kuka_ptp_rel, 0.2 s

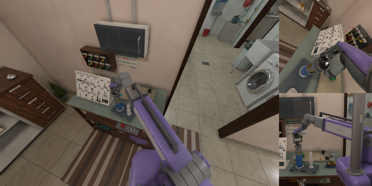R joints -34 98 71 18 -66 -32, 539 412 266, 0 0 -100, 45 89 0, 19, tips -5 20 122, 35 69 123, 6 39 89, -9 33 82, -18 33 73. Torso joints 661. Base. Head 4 49. Camera 33 178 863, 65 4 -76, 7 -100 0

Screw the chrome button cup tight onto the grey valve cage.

GRIP(6.9)
SET_thumb({thumb_x 5.4, thumb_y -3.2, thumb_z -0.3})
SET_index({index_x -5.8, index_y 3.0, index_z 0.1})
